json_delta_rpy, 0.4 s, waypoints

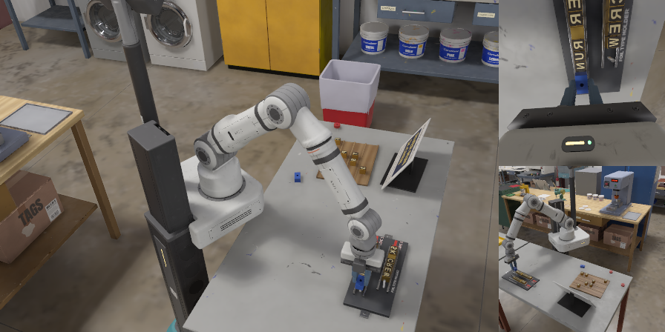R 163 -545 65, 0 -1 -100, 48 -88 0, 22. Base. Camera -589 -1168 1244, 44 66 -61, 79 -60 -9

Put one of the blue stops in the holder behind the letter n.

{"arm": {"position": {"x": -0.1, "y": -0.4, "z": -9.9}, "grip": 0.10}}
